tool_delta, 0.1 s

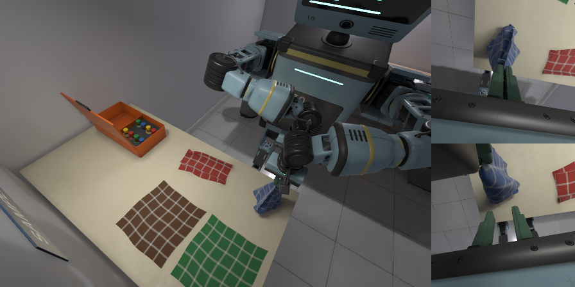R 283 578 430, -11 98 -17, -86 -1 50, 30. L 244 575 348, 7 99 11, -83 0 56, 3. Base. Camera 831, 4 74 67, 100 -6 0

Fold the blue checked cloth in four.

R499532502502499489500 L497500487500502502498
